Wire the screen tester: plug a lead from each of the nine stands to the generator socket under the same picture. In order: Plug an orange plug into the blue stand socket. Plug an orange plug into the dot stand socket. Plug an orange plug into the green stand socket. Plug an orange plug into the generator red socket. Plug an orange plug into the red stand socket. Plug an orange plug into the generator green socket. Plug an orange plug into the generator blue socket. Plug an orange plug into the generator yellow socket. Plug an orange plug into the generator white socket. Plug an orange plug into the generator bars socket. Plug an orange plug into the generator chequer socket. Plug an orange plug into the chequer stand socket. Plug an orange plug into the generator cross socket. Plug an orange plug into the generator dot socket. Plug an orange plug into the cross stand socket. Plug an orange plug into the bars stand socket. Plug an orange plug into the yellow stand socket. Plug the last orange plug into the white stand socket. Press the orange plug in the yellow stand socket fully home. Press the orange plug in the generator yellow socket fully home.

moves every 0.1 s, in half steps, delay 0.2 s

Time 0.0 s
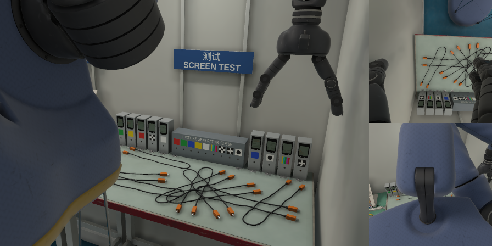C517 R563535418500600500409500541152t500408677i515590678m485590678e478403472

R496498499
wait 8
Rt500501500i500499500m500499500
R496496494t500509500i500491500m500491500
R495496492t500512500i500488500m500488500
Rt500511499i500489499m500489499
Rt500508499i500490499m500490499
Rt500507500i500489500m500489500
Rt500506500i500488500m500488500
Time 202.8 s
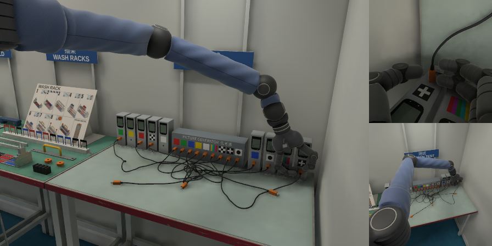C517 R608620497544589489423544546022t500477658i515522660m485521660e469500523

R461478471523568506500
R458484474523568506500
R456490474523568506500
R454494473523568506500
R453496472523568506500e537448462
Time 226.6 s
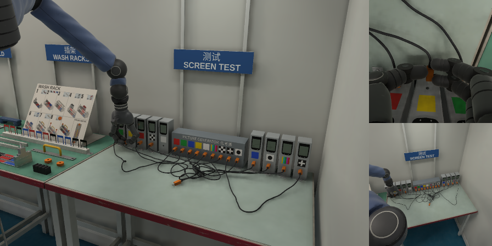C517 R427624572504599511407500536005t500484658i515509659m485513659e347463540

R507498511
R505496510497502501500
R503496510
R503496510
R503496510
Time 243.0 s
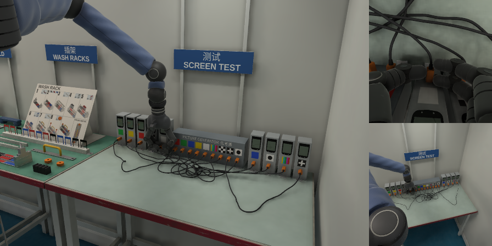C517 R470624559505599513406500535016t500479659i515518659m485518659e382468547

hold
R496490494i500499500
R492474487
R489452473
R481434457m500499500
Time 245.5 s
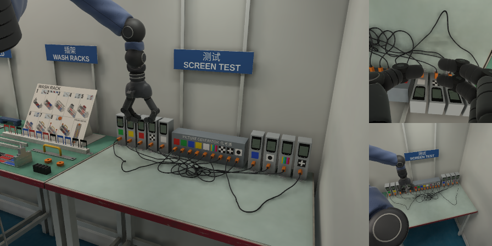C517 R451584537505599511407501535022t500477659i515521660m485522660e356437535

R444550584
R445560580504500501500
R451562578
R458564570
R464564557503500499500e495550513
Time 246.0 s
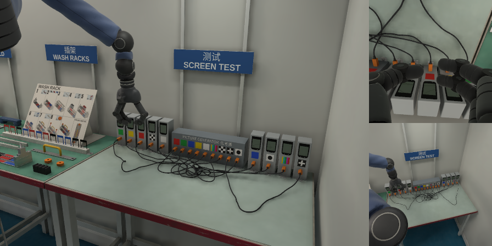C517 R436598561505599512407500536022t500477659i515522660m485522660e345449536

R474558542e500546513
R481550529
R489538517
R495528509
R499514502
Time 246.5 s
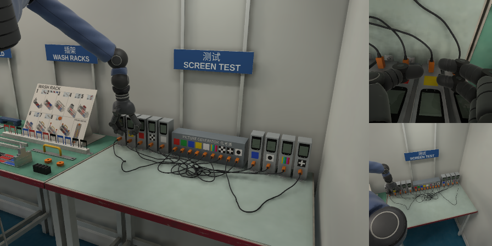C517 R428615575505599512407500536022t500477659i515522660m485522660e344460538

hold
hold
hold
R501506498t500505500i500495500m500495500
R502518501
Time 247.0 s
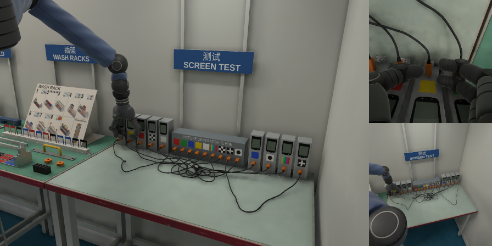C517 R428618575505599513407500536022t500477659i515521660m485522660e344462539

R502524501i500495500m500495500
R502520501t500504500i500495500m500495500
R500512500i500495500m500495500
R498504499t500498500i500495500m500495500
Ri500495500m500501500
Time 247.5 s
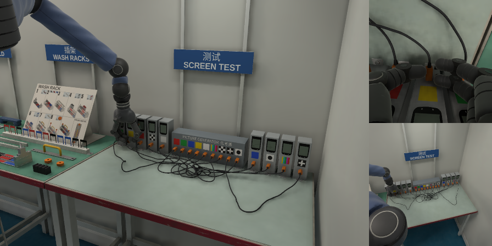C517 R429623576505599513407500536010t500483659i515515660m485515660e346466540

R499500497i500495500m500501500
Rt500504499i500498499m500497499
Rt500512494i500494495m500490496
Rt500518489i500488492m500485492
Rt500519488i500486491m500483491
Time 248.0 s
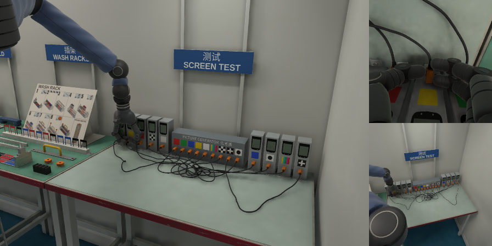C517 R429624576505599513407500536007t500482659i515509660m485514660e346467540

hold
hold
Rt500519488i500486492m500483491
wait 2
R501496503
R502496507
R505496510
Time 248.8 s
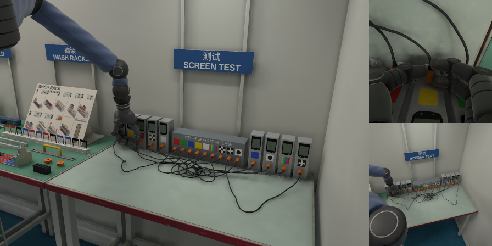C517 R429624576505599513407500536004t500484659i515508659m485513660e346467540

R505496515
R505498515
R507498517
R508496518
hold
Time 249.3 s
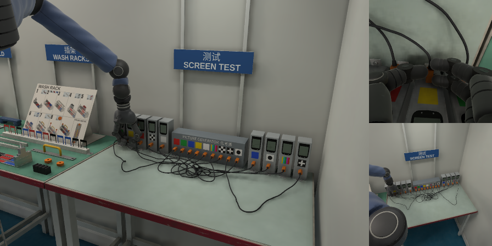C517 R429624577505599513407500536004t500484659i515508659m485513660e347467541

hold
R505498510
R501496504
R500496500
R499496497
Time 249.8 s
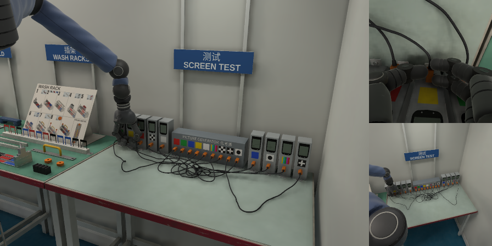C517 R429624577505599513407500536004t500484659i515508659m485513660e346467541

hold
hold
R497494497
hold
R499496497
hold
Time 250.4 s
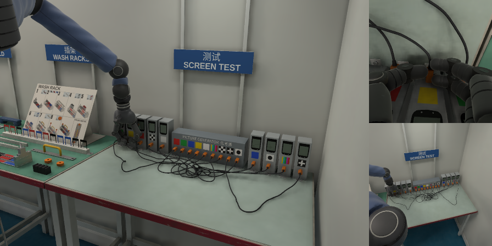C517 R429624576505599513407500536004t500484659i515508659m485513660e346467540

Rt500518488i500487492m500483491
Rt500511493i500495496m500491495
Rt500500499i500506500m500502499
Rt500494500i500512501m500507500
Rt500493500i500512501m500508499
Rt500493501m500507500
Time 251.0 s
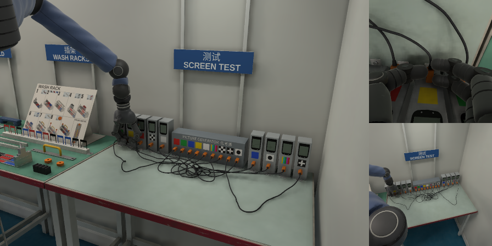C517 R429624576505599513407500536009t500483658i515513659m485516660e346467540

Rt500498500i500503500m500503500
hold
R499492496m500499500
R500478487t500501500
R510462478
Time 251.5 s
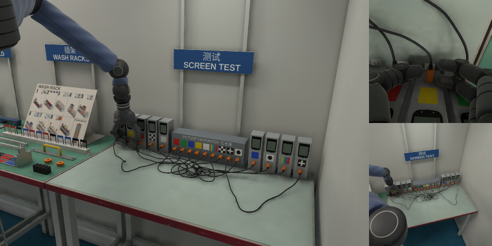C517 R429623576505599513407500536021t500477659i515521660m485521660e346466540

R531450467
R554446456
R578450448
R594458447
R601468449
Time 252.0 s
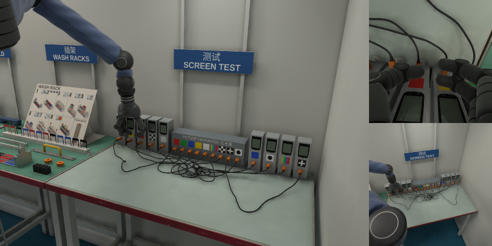C517 R441611567505599513407500536020t500478659i515521660m485520660e352459541

R605474451e596492518
R607480451e603498516
R607484451e608506513
R609490452
R611496453
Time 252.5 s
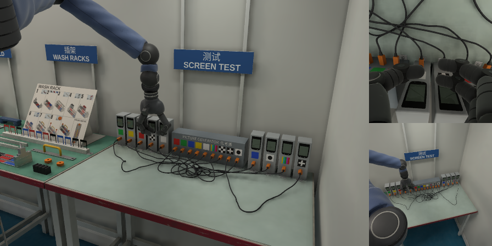C517 R469606554505599513407500536020t500478659i515521660m485520660e377456545

R607504456
R606508460
R596516464
R583524470
R564530481
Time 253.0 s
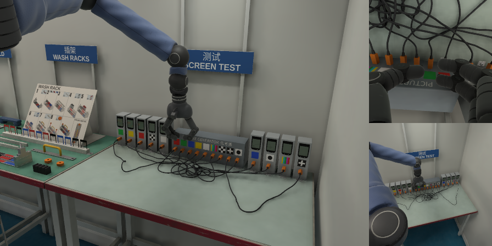C517 R499608543504599513407500536020t500478659i515521660m485520660e405462545

R543532488
R524530494
R510522497
hold
hold
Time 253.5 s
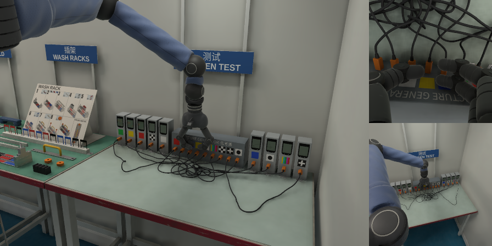C517 R510617541505599513407500536020t500478659i515521660m485520660e417470545

R499496497
hold
hold
R500506500t500502500i500498500m500498500
R501518498t500505500i500496500m500496500
R501522498i500496500m500496500
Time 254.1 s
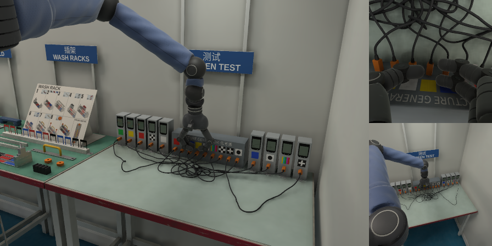C517 R510618541505599513407500536020t500478659i515521660m485520660e417471545

R500520500t500504500i500496500m500496500
R498512499t500503500i500496500m500496500
R498506499t500502500i500496500m500496500
Rt500502501i500496501m500496501
Rt500498501i500496500m500501500
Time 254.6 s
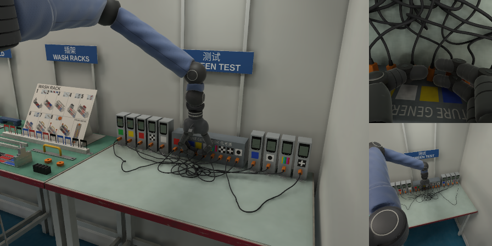C517 R511623541505599513407500536007t500485658i515515660m485515660e418475545

Ri500495500m500501500
Ri500495500
Rt500502500i500498499m500497499
Rt500510495i500493495m500491496
Rt500517491i500487492m500486493
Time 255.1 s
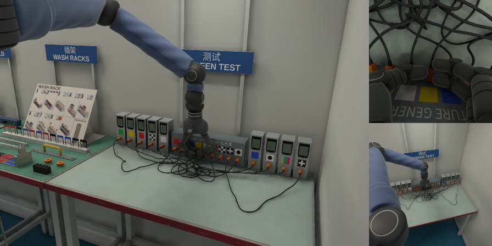C517 R511623541506599513407501536006t500484657i515511661m485514660e418475545

Rt500518489i500485490m500485491
Rt500518489i500489494m500482491
Ri500495498m500480490
Ri500495498
Rm500479489
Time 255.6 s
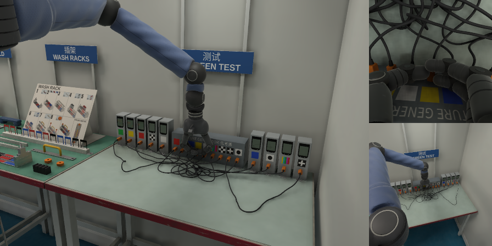C517 R511623541505599513407500536000t500487657i515500654m485516661e419475545

hold
R496502505
R499502508
R500502513
R503502516
R505504517t500518489i500495497
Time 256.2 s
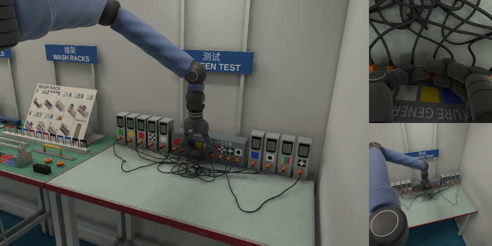C517 R511623541505599513407500536000t500488657i515500655m485516661e419475545

R505504517
hold
R502504513
hold
hold
R501502509
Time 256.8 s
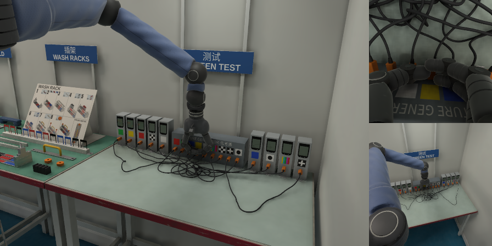C517 R512623542505599513407500536000t500489657i515500655m485516661e419475545

R499498502
R500498500
R498498499
hold
R498498499
hold
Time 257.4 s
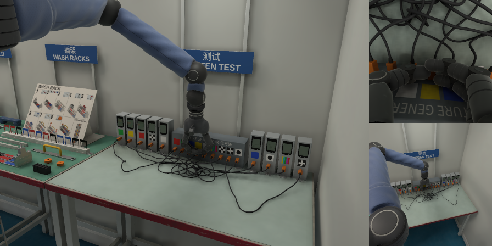C517 R512622542505599513406500535000t500489658i515500655m485517662e419475545

hold
R499496497500500500500
hold
Rt500518488i500493496m500477488
hold
R499496497500500500500
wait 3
Rt500513491i500494496m500482491
Rt500503498i500499499m500494498
Rt500498500i500502500m500501500
Rt500497500i500503500m500502500
Rt500495500i500504500m500504500
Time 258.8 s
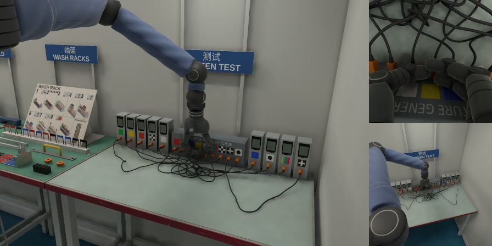C517 R512622542505599513406500535000t500489659i515501657m485517662e419474545

Rt500494500i500506501m500505500
Rt500487500i500517502m500511498
Rt500487501i500515503m500511498
Rt500488502i500512503m500509498
Rt500492502m500503499
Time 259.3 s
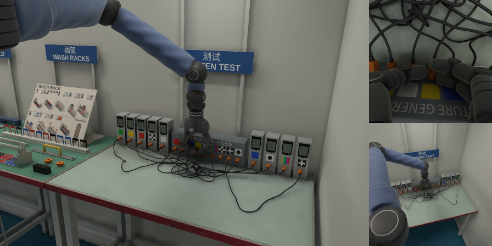C517 R512622542505599513406500535020t500479657i515515658m485526661e419474545

R498496495i500503501m500499500
R495482490m500497500
R490466480t500497502m500495500
R483444464t500502501m500494500
R476426449t500505500m500494500
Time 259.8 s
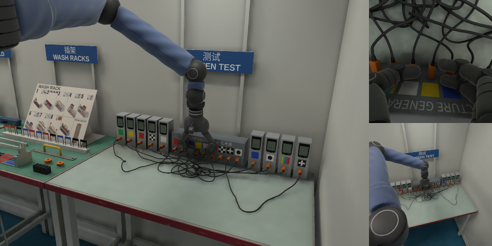C517 R511619540505599513406500535030t500471659i515521660m485527660e418472545

R469416433497502501500
R466418424t500503499m500498500
R467424422497500501500
R469434427
R474444437
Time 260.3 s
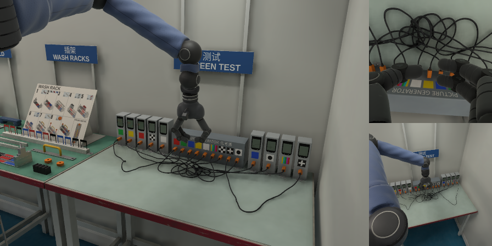C517 R503598523505599513407500536023t500476659i515521660m485522660e412457543

R478454449
R484466462
R489476473497500501500
R493486485
hold
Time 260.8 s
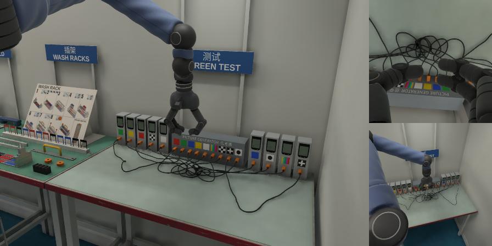C517 R498588510505599512407500536022t500477658i515521660m485522660e409449541

hold
hold
hold
hold
hold
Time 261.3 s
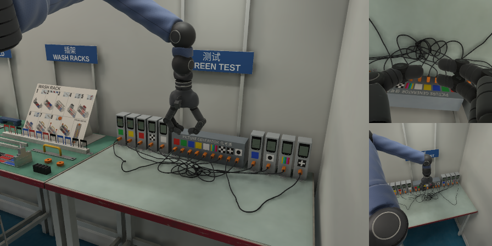C517 R498587510505599511407500536022t500477658i515521660m485522660e409449541

hold
hold
hold
hold
hold
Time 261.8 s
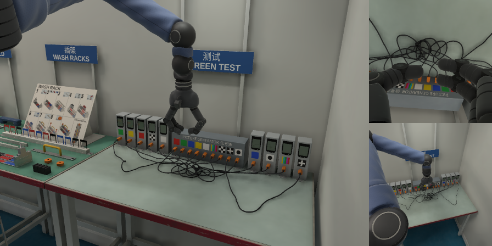C517 R498587510505599511407500536022t500477658i515521660m485522660e409449541

done
